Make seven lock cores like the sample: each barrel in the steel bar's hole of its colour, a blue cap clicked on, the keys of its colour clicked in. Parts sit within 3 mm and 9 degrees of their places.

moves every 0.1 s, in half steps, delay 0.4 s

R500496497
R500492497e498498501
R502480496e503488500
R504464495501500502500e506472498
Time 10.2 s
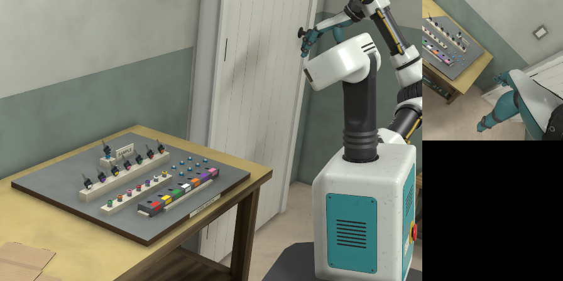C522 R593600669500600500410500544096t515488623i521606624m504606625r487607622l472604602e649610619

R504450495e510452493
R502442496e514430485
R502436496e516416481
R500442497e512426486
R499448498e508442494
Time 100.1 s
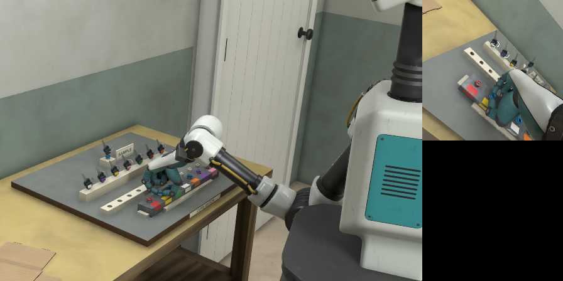C522 R486683596500600500407500538003t517534606i518559608m507544566r490541559l479541554e574666556

Rt500496500i500504499
Rt500495501i500504499
Rt500497500i499504500m500500501r500500501l500500501
Rm500500504r500500502l500500502
Rm500500506l500500503
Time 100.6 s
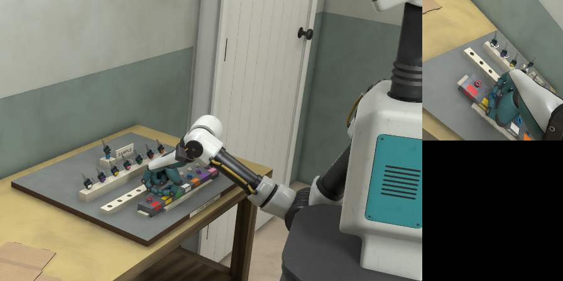C522 R486683596500600500407500538005t517532606i518561608m507544566r490541559l479541554e574666556

R502492496m500500505r500500502l500500502
R502484496m499500504r500500502l500500502
R501474502500502500500r500500502
R504468509t500500501r500500502l500500501
R509472528500504500500r500500502l500500501
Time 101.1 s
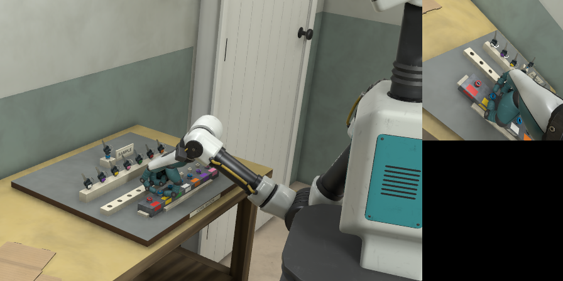C522 R486683596500600500407500538011t517528606i517566608m507544571r490541561l478541556e574666556

R517484557500506500500r500500502
R523492585500508500500l501499501
R528496599502510499500r500499501
R528496606500512500500r500499501
R528496606500512500500l500499501
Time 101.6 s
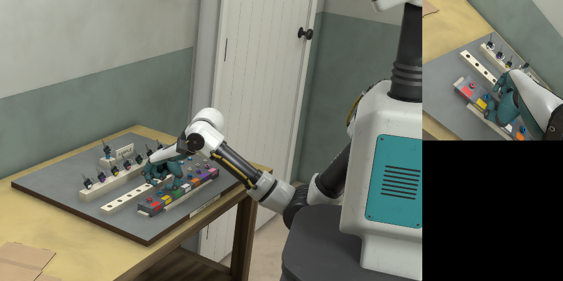C522 R487677602500600500409500540012t517528607i517566608m506543574r490541565l478540558e575664563

R530496607501512502500
R530496605501512502500
R531496606501512502500
R528494606503512500500
R528494606502512499500
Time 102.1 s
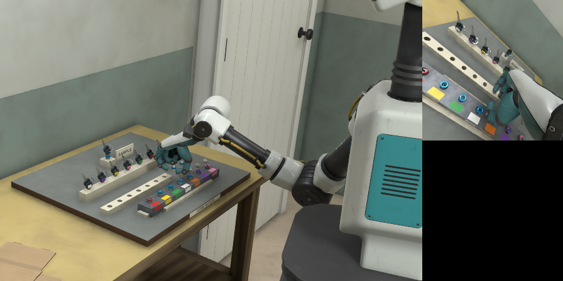C522 R494677629500600499413501549012t517528607i517566608m506543574r490540566l478539560e583655583

R527496604502512499500
R526496593501510502500
R521500569501508502500
R515508544
R506522518
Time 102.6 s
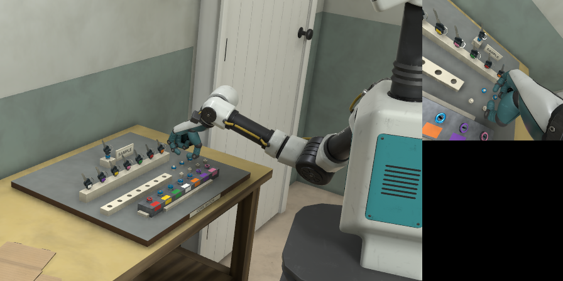C522 R501677657501600499418501558012t517528607i517566608m506543574r490540566l478539560e582644594

R502536503
R500544497
R502540496
R502528496
R502514496
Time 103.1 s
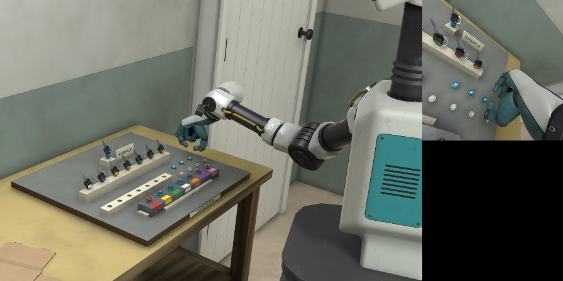C522 R504681668500600499420500561012t517528607i517566608m506543574r490540566l478539560e578640595

hold
R502498496
hold
hold
hold
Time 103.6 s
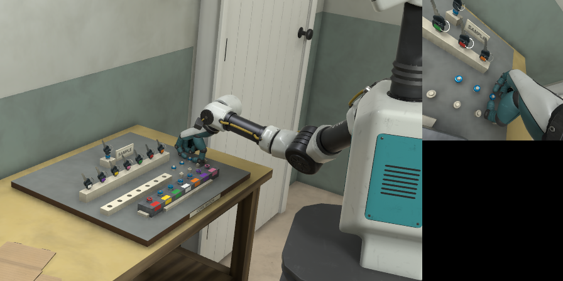C522 R504689668500600500420500561012t517528607i517566608m506543574r490540566l478539560e577642594

Rt500505500i501495500
hold
Ri500495500
Rt500498500i500495500
Rt500497499i500495500
Ri501495500
Ri501495500
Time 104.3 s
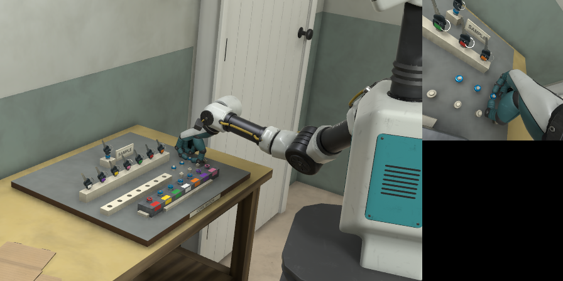C522 R504689668500600500421500561006t517532607i518562608m506543574r490540566l478539560e577642594

Rt500501500i500499499
Rt500503499i500498498m500500498r500501498l501501498
Rm500500497r500500497
Rt500503499i500497499m500500497r500500497l501500497
Rm500500497r500500497l500500498
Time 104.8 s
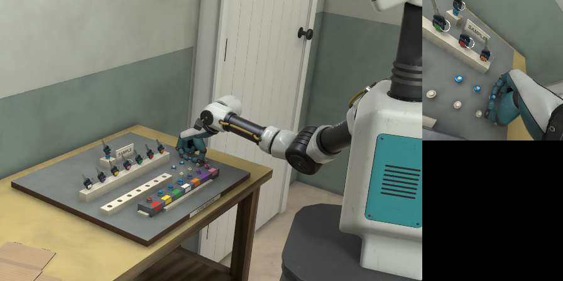C522 R503689668500600500421500561006t517530606i519558608m506543574r490540566l478539560e577642594

R502492499m500500497r500500497l500500498
R502484499m500500497l500500498
R502470499r500501498l500501498
R500450497
R498440491
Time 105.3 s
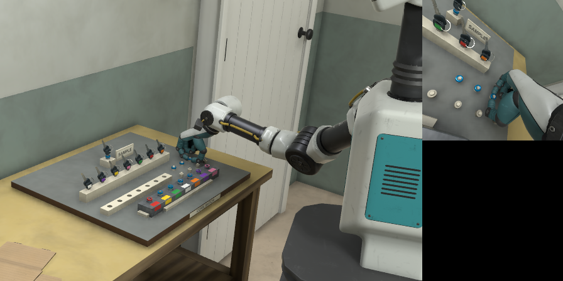C522 R504689668500600500421500561004t517532606i518558608m506544569r490540561l479540556e577642594

R496446481
R490464460
R482482431
R473492406
R470496393
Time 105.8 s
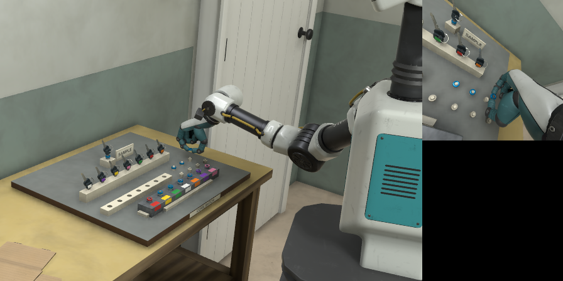C522 R503679666500600500421500561004t517532606i518558608m506543567r490541560l478541554e579640596

R468496387
R470498388
R468498389
R467496388
R467496388
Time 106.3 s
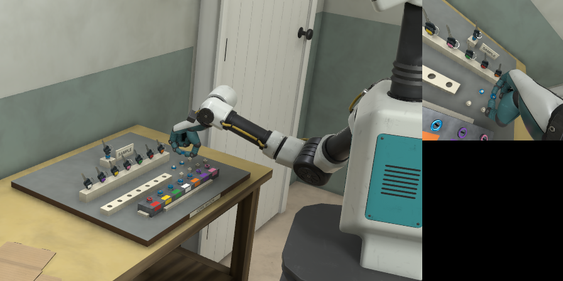C522 R497677644500600500421500561004t517532606i518558608m506543567r490541560l478541554e582650588

R468496389
R468498389
R467496388
R469496391
R470496395
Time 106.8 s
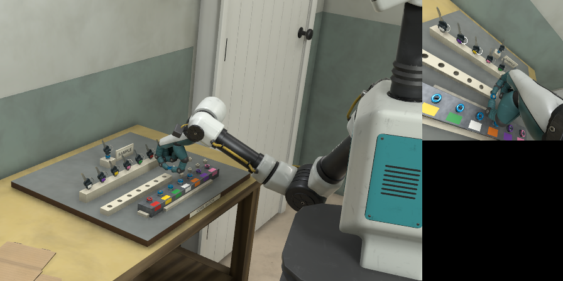C522 R488677614500600500421500561004t517532606i518558608m506543567r490541560l478541554e574661569

R475498412
R483504440
R492508469
R499512488
R501512494
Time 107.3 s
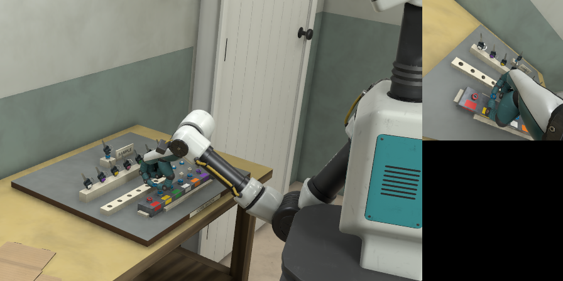C522 R481677590500600500420500561004t517532606i518558608m506543567r490541560l478541554e564665543

hold
R500500497
hold
hold
R502500499
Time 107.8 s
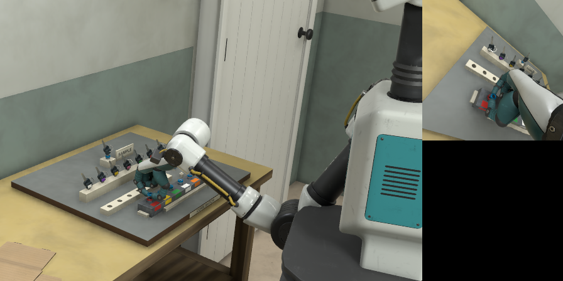C522 R480680586500600500420500561004t517532606i518558608m506543567r490541560l478541554e564665539

R503506500
R502510499
R502508499
R500504497
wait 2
Ri501497499m500501499
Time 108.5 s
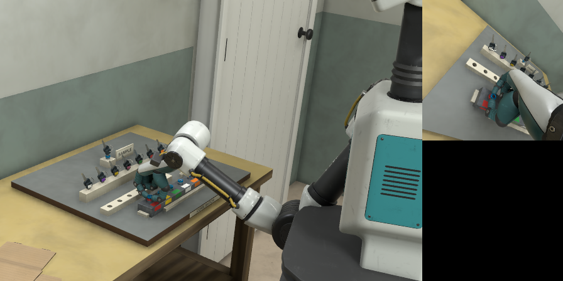C522 R480682586500600500420500561004t517532606i518558608m506543567r490541560l478541554e565666539

Rt500501500i500499500m500500499
Rt500499500i500501500m500499500
Rt500496501i499503500m500499501
Rt500494501i500505500m500500501
Rt500496500i500504500
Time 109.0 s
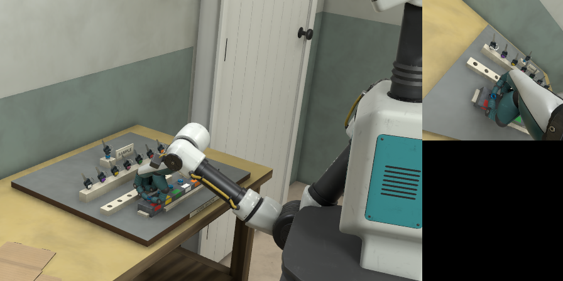C522 R480683586500600500420500561004t517532606i518558608m506544567r490541560l478541554e565666539

Rt500500499
hold
R502494499i499501500
R502486499
R502478499500502500500i499502500m500500501r500500501l500500501
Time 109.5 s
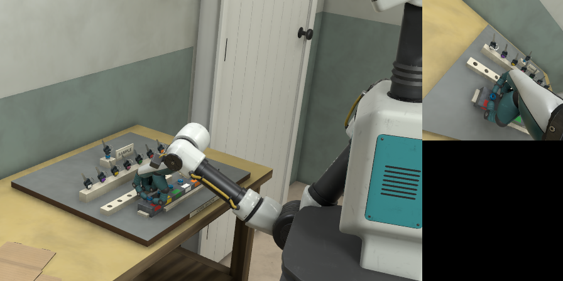C522 R480683586500600500420500561011t517528606i518564608m506543568r490541560l478541554e565666539

R504470505500504500500m500500504r500500502l500499502
R506470515500506500500i500501500m500500505l501498503
R514478547502514499500m500500504r500500502l501499503
R520490575500524500500t500500501r500500502l501499502
R527496597500530500500m500500502r500500502l500500502
R530496605500534500500r500500502
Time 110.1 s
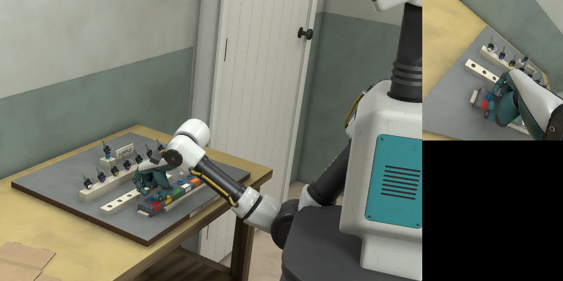C522 R481678588500600500422500562011t517529606i517566608m506543571r490541561l478539556e563665541

R531496606502534499500r500500502
R530496605503534500500l500500501
R528494606501534502500r500499501
R530494607501536502500
R530494607502536499500
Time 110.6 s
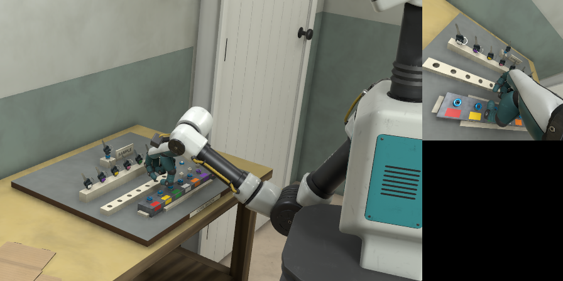C522 R486677609500600499438501578011t517528607i517566608m506543574r490541564l479539559e566662559

R531496606502534499500
R530496605500534500500
R529496600501532502500
R524498579503526500500
R517504557503520500500
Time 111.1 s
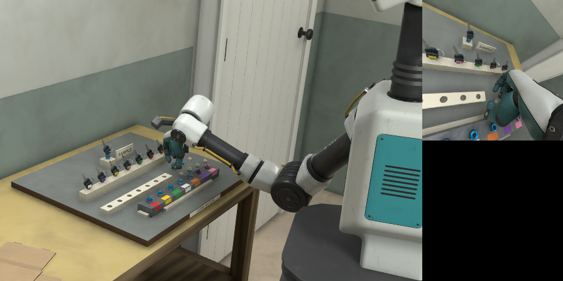C522 R493677640501600499467501594011t517528607i517566608m506543574r490540566l478539560e566653575

R509516528
R504528509
R500540497
R502544496
R502536496
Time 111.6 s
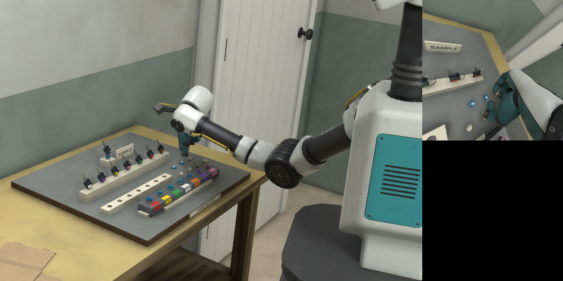C522 R498678658500600499487501599011t517528607i517566608m506543574r490540566l478539560e563645582

R503522498
R500508497
hold
hold
hold
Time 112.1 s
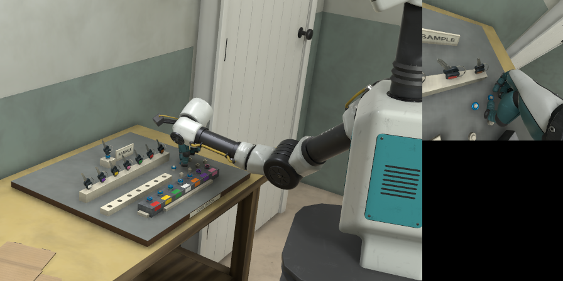C522 R498688659500600500487500599011t517528607i517566608m506543574r490540566l478539560e563647581

R501496494t500505500i500495500
R502496493
Ri501495500
Rt500497500i501495500
Ri501495500
Rt500500499i500499499
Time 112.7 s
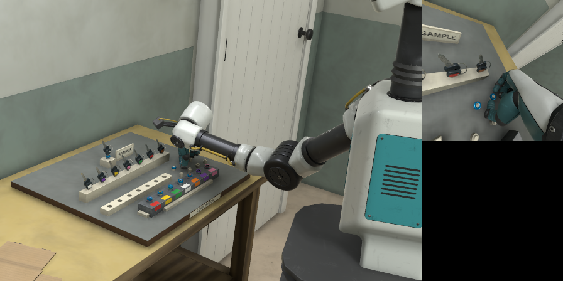C522 R498689658500600500487500599006t517532607i518563608m506543574r490540566l478539560e563647580

Rt500503498i500499498m500500497r500501498l501501498
Rr500500497l501500497
Rt500503499i500497499m500500497r500500497l501500497
Rm500500497r500500497l500500498
R500486497m500500497r500500497l500500498
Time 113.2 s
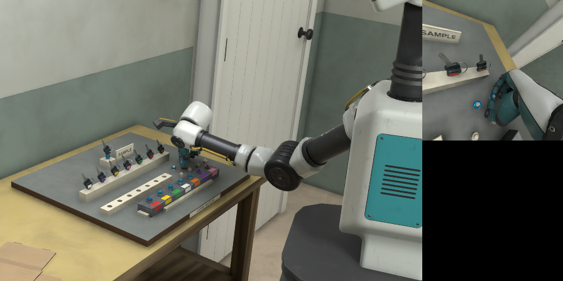C522 R498689658500600500487500599005t517531606i518559607m506543573r490540565l479539559e563648580

R500474497m500500497r500501498l500501498
R502454499r500501498
R502442496m500501498l500501499
R509444486
R516460468
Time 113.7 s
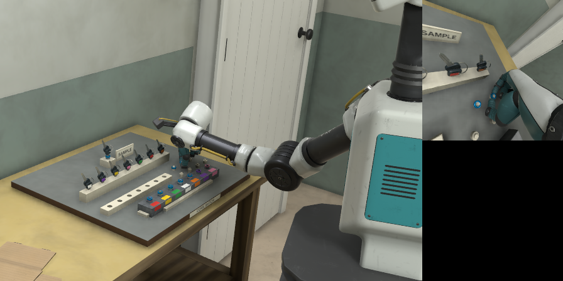C522 R498687658500600500487500599003t517533606i518559607m506543568r491541560l479540555e563647581

R529478441
R538490417
R546496404
R546498407
R533502431
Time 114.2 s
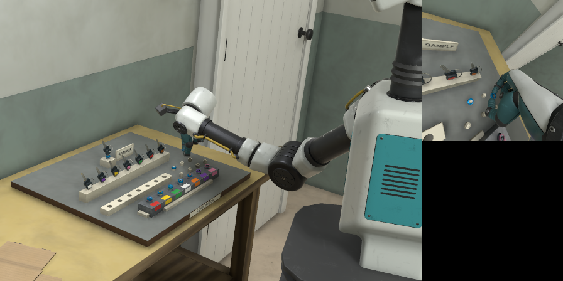C522 R501677652500600500487500599004t517533606i518559607m506544566r491541559l479540554e568650581

R519508459
R509512481
R502512493
R500508497
hold
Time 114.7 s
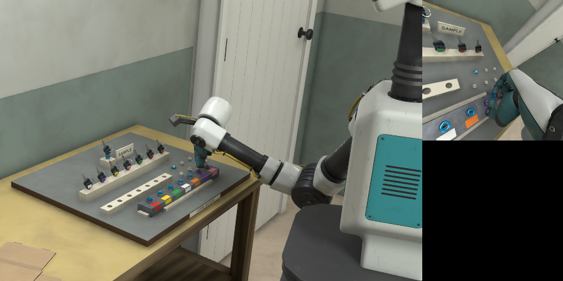C522 R511678634500600500487500599004t517533606i518559607m506544566r491541559l479540554e581659575

hold
hold
R502502499
R502506499
R503510498
R502508496
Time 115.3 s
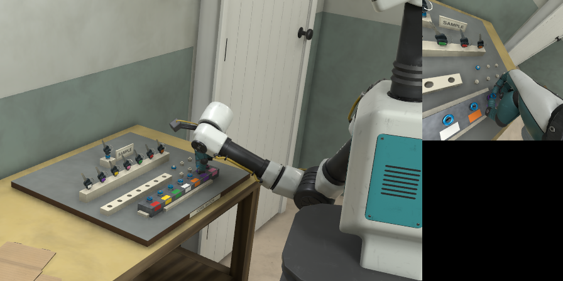C522 R511680633500600500487500599004t517533606i518559607m506544566r491541559l479540554e582660574

hold
R500498497
hold
hold
Ri500498499
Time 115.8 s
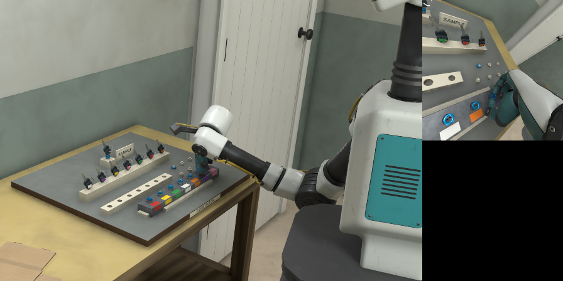C522 R511683633500600500487500599004t517533606i518559607m506544566r491541559l479540554e582661573

Rt500499500i500499500
Rt500498500i500502500
Rt500495501i500504500
Ri500504500
Rt500498500i499504500m500500502r500500501l500500501
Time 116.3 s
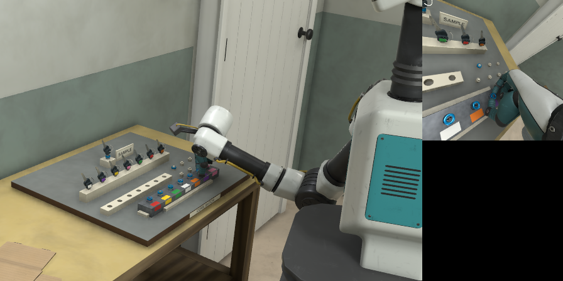C522 R511683633500600500487500599004t517533606i518559608m506544566r491541559l479540554e582661573

Rm500499505r500500503l500500502
Rm500500505r499500504l500500503
R502492499m500500505l500500502
R502484499r500500502l500500502
R497474500r500500502
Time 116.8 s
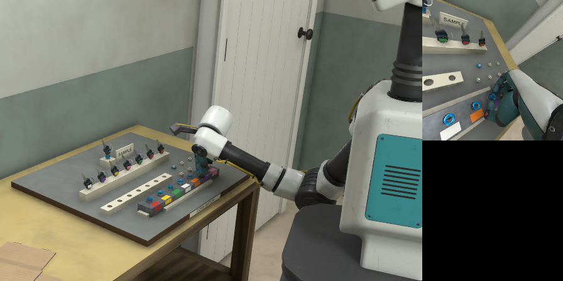C522 R511683633500600500487500599011t517528606i517565608m506543570r491541561l478540556e582661573

R492468503m500500501
R479472515r500500502l500499501
R462484536r500499501
R442492553l501499501
R431496561
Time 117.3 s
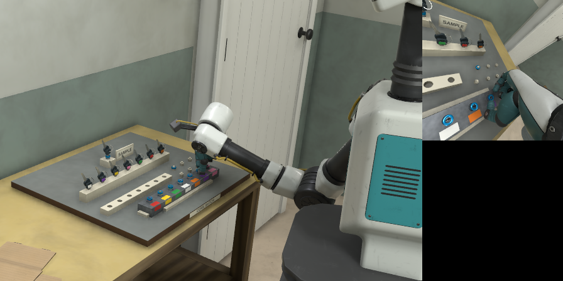C522 R510679634500600500487500599011t517528606i517566608m506544573r490541565l478540558e581660574

R436498555
R454502539
R474512522
R492526509
R500536500
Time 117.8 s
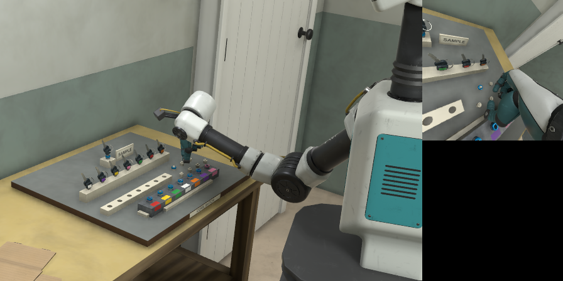C522 R495678647500600499487501599011t517528606i517566608m506543574r490540566l479539559e564651577

R502542496
R500538497
R500528497
R500512497
R503502498
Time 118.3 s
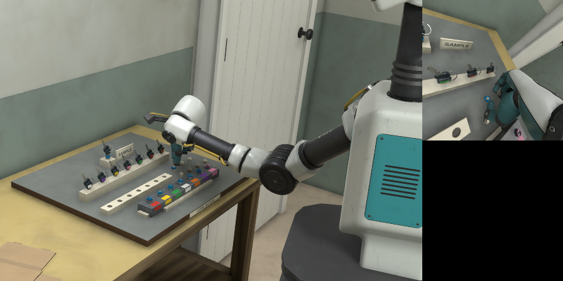C522 R493685650500600500487500599011t517528606i517566608m506543574r490540566l479539559e560649576

hold
hold
hold
hold
Rt500505500i500495500
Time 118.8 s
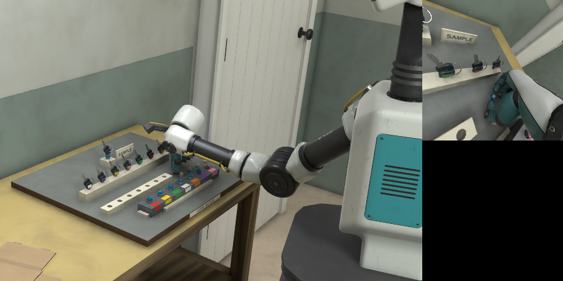C522 R493689650500600500487500599011t517528606i517565607m506543574r490540566l479539559e560650575

hold
Ri501495500
Rt500497500i501495500
hold
Rt500500499i500500499
Rt500503499i500499499m500500498r500500498l500500499
Ri500499499m500500497r500500497l500500497
R500496497t500503499i500497499m500500497r500500497
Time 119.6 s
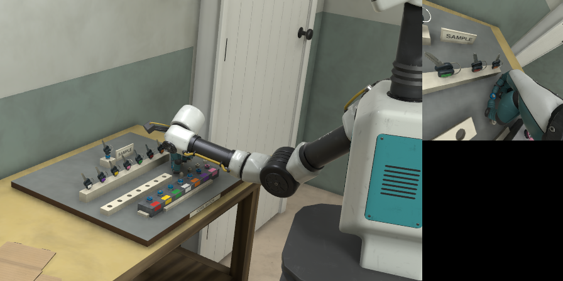C522 R493689650500600500487500599006t517530607i519559608m506543574r490540566l479539559e560650575

Rm500500497r500500497l501501497
R500494497m500500497r500500497
R500486497m500500497r500501498l500501498
R500476497i501496499m500500497r500501498
R502456499
